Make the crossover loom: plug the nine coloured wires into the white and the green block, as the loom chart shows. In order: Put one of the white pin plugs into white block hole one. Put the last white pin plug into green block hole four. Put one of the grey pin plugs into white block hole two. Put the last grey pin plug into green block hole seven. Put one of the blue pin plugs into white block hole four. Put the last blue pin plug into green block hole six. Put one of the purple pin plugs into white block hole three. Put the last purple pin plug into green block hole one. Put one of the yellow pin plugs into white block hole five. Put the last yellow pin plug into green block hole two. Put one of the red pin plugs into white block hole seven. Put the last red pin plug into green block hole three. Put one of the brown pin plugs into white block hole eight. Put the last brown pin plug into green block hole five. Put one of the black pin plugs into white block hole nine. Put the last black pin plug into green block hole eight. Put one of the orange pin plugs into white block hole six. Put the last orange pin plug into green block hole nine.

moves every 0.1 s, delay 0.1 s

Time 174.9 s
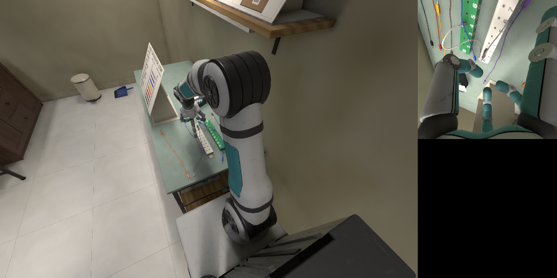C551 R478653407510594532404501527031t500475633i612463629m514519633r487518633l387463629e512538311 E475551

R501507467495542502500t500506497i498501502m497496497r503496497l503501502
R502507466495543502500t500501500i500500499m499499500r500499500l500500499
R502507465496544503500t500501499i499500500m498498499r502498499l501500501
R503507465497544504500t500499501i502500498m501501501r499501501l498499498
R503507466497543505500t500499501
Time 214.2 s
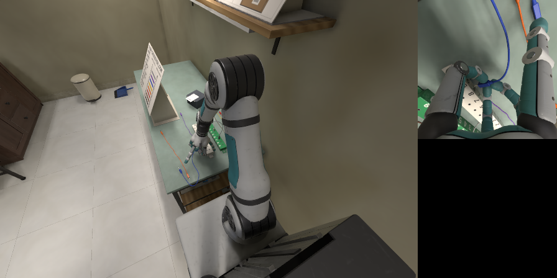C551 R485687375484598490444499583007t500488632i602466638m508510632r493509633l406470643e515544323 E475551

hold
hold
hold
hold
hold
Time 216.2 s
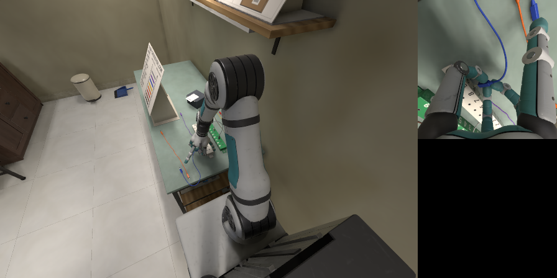C551 R485687375484598490444499583008t500488632i602466638m508510632r493509633l406470643e515544323 E475551

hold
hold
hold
R502503503m500498500l499500499
R503507505i501500499m500499500r500498499l498499498
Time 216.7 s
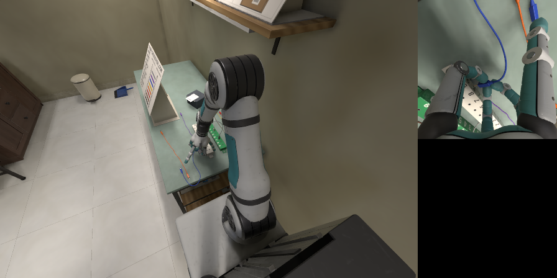C551 R485687376484598490444499583008t500488632i602466638m508510632r493509633l406470643e515544324 E475551

R504506505t500503498i502500498r500499499l496498497
R505502503i503499497l495498497
R505500502502500497500t500502499i500500499l494499497
R505497502504500494500i499500501l494499497
R505494502506500491500i499500501l496499497
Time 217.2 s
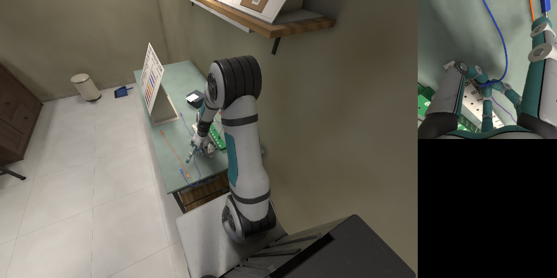C551 R488688378489599493444500583008t500488633i603466637m508510633r493510633l399467639e514545324 E475551

R506494501508500489500i501500500m500499500l497499498
R506495501508500489500i501500499m498499499l497499498
R507494502508500489500t500501499
R508495503508500488500i501500499r500498499l496499497
R507497503508500488500
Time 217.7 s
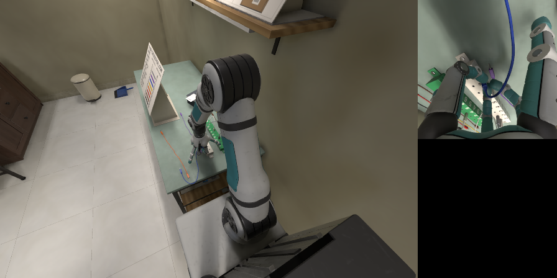C551 R491686380511599507444500583007t500489632i604466637m507509632r493510633l396466637e511543319 E475551

R506498503508500489500
R506499502507500491500
R504499501504500494500
hold
hold
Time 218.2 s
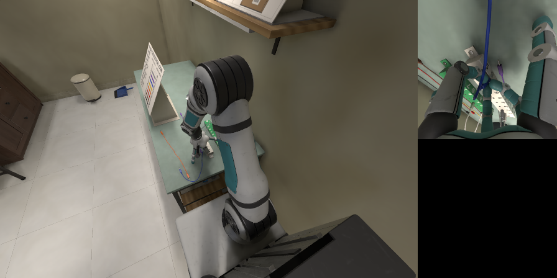C551 R494685381524596517444500583007t500489632i604466636m507509632r492510633l395466636e508543318 E475551

hold
hold
hold
hold
hold
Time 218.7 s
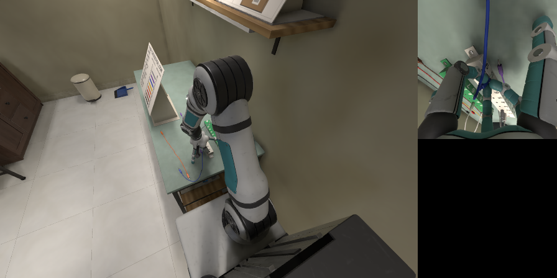C551 R494685381524596517444500583007t500489632i604466636m507509632r492510633l395466636e508543318 E475551

hold
hold
hold
hold
Ri501499499r502499499l499500500
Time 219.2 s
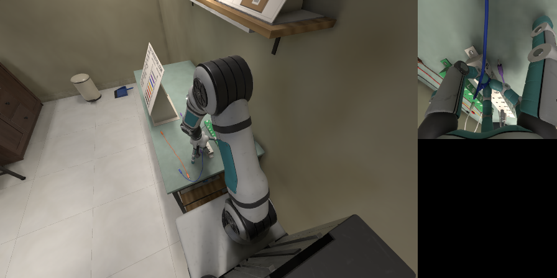C551 R494685381524596517444500583007t500489632i604466636m507509632r492510633l395466636e508543318 E475551

R498499499500500501500i500499500r502498498l500500501
R492498498499500502500t500502499i498500501m499499499l503501502
R486497498498499503500i497501502r502497498l501500500
R482498499497499504500i497502502l501500500
R478500500497498504500i497501502l503501502
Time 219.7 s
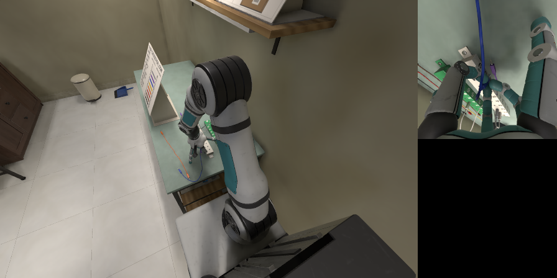C551 R488685381520597514443500582007t500489632i602467637m507509632r493510633l396466636e506543318 E475551

R475501501497497504500
R474501502497496504500i498501502r502497497l504501503
R476502502497496505500i498501501l503501502
R480504501498497504500i498501501
R487505501498498503500
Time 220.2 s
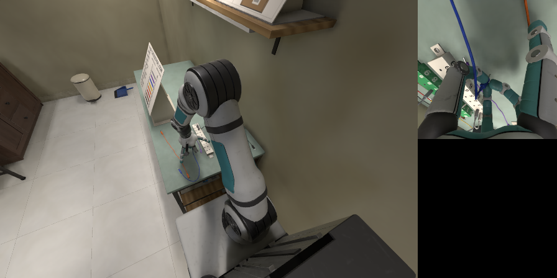C551 R474686381513599510438500578007t500489632i599468640m507509632r493510633l401468640e502546320 E475551

R491506501498499503500
R494507500
R496505500499499502500t500501500r501498499
Rt500500501m500500501r500499500
Rt500499500m500501500r500501500
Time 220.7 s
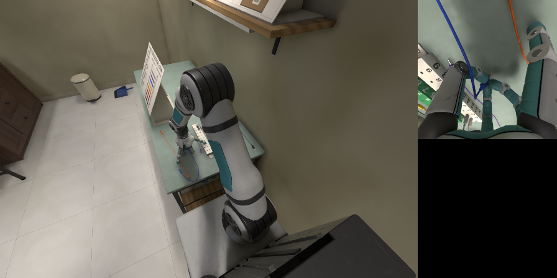C551 R470690382509599508436500577007t500489633i598468640m507509632r492510633l401467640e500549323 E475551

Rm501501500r500501500
Rt500499499m501501499r499501499
Rt500498500m501502500r499501500
Rt500495500i501500499m503504500r497504500l499500500
Rt500492500i508498495m505507501r495507500l493498496
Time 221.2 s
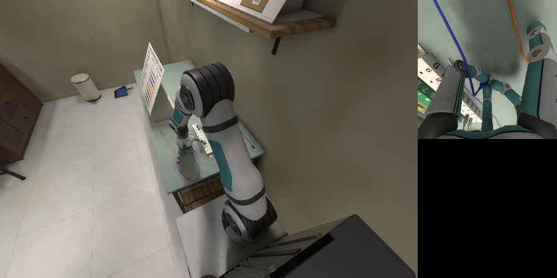C551 R470690382509599508436500577013t500485633i598468640m509511632r491512633l401467640e500549323 E475551

Rt500490500i509497494m506509501r494509500l489497491
Rt500489500i509497494m507510501r493509500l491497493
Rt500489500i507497494m507510501r493509501l493498494
Rt500489504i505498495m507510505r493509505l496499496
Rt500489508m507510509r493510509
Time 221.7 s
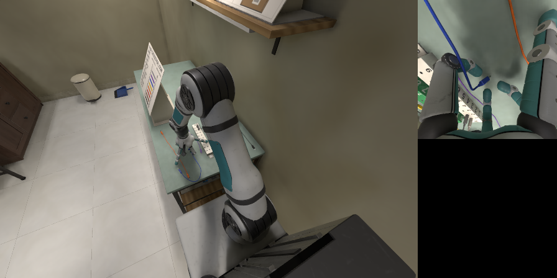C551 R470690382509599508436500577046t500469634i609464632m519525634r481525634l390464631e500548323 E475551

Rt500493507i502499498m504507507r496507507l497499497
Ri502499498l498499498
Rt500498502
Ri504499496l496499496
Rt500500499l496499496
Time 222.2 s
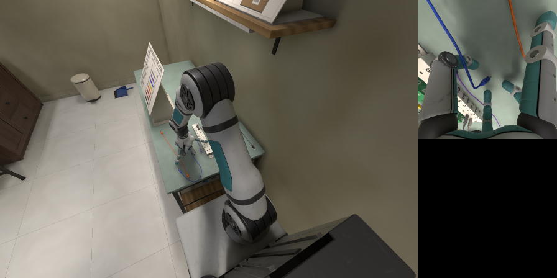C551 R470690382509599508436500577062t500461642i608465633m523532641r477532641l391464633e500548323 E475551

Rt500501499
Rl498499498
hold
hold
R501495500499500501500t500499500l496499496
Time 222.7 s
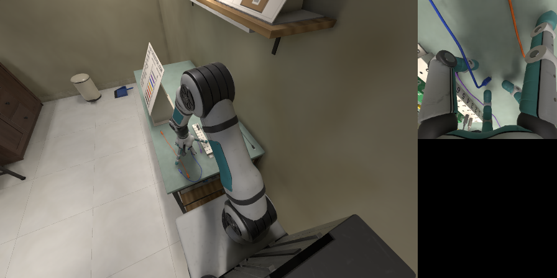C551 R470690382509599508436500577062t500461641i609465633m523532641r477532641l391464632e500548323 E475551

R501490501498500502500
R501488502498500503500
R502488502498500503500l497499498
R502487503498500503500
R503485503498500503500l498499498
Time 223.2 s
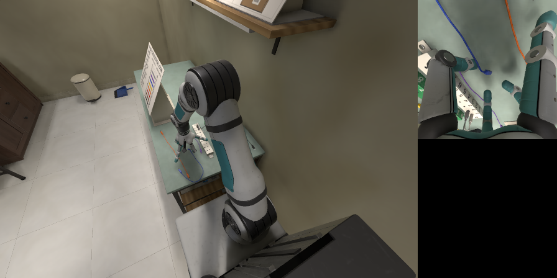C551 R470684383504600504436499577062t500460641i609465633m523532641r477532641l389464631e503546321 E475551

R504483504498500502500l498499498
R504480505498500502500
R503481505498500502500
R504484504498500502500
R503490502
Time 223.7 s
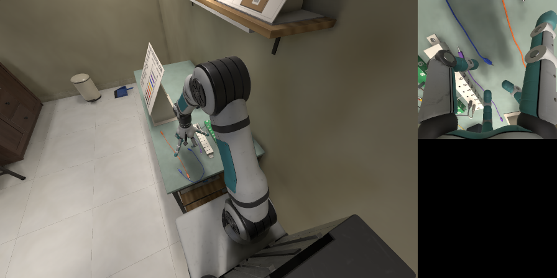C551 R471674385500600500436500577062t500460641i609465633m523532641r477532641l387463629e508543319 E475551

hold
hold
hold
R501499500
hold
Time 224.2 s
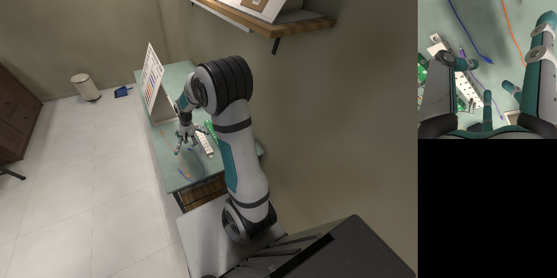C551 R471673386500600500436500577062t500460641i609465633m523532641r477532641l387463629e508543319 E475551

R501496500t500503498m499498498r501498498
R501486499t500506493m497495493r503495493
R501473499t500509492m495493492r505493492
R501462498500498500500t500510494m495492494r505492494
R499459494500492500500t500507498m494492498r506492498
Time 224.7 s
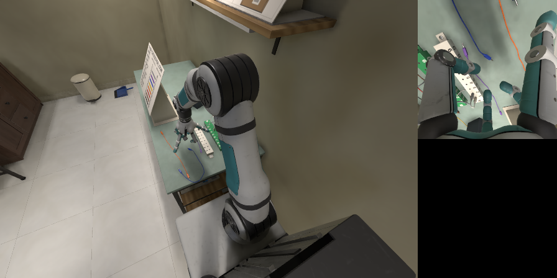C551 R471663385500600500435500576044t500470633i609465633m518525633r482525633l387463629e511540313 E475551

R494466484500479500500m497495499r504495499
R490477474500468500500t500503500m497496500r503496500
R488488470500462500500t500503500m498497500r502497500
R487496468500459500500t500504500
R487500468500458500500m500499499r500499499
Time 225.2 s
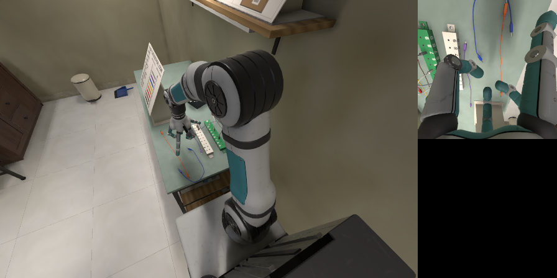C551 R465652372500600501403500526029t500476633i609465633m513518633r487518633l387463629e514534301 E475551

R488500468500458500500t500504498i502499498m499498498r501498498l503501503
R488500468499459500500t500501500i504499496m499499500r501499500l500501500
R488503469499460500500t500501500i503499497m499499500r501499500l501500501
R490514473500465500500t500501499i501500499m498498499r501498499l503501503
R492525479500472500500t500500501i502499498m500500501r500500501l499499499
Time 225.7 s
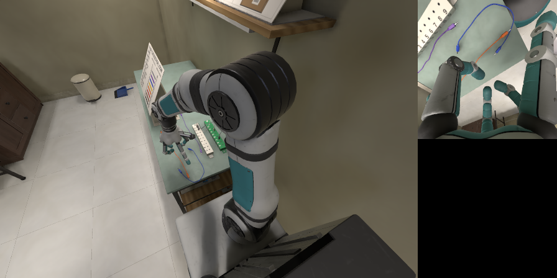C551 R458655355500600501412500452025t500479632i608465633m512516632r488516632l388464630e514533295 E475551

R495534488499483500500t500499501m500501501r500501501
R499538495499493501500t500499501i505498495
R501539498500498501500i506498494l499500499
R502537499i504499496
R501528499
